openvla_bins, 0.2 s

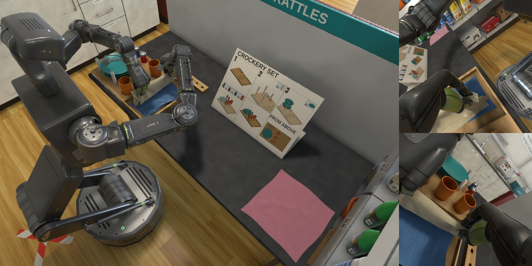R -152 -296 1249, 3 47 88, -67 -65 37, 0, tips 15 35 125, 25 50 126, 6 49 126, -10 43 56, -22 41 51. L -283 -185 1180, -12 57 82, -67 -65 35, 0, tips 15 -34 125, 24 -47 125, 8 -49 126, -10 -42 56, -22 -42 51. Base. Camera 1753, 0 -57 -82

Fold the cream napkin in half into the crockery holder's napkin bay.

133 134 128 130 125 127 0 128 128 128 128 128 128 128 128 128 128 128 128 128 128 128 134 134 126 129 125 127 0 128 128 128 128 128 128 128 128 128 128 128 128 128 128 128 128 128 128
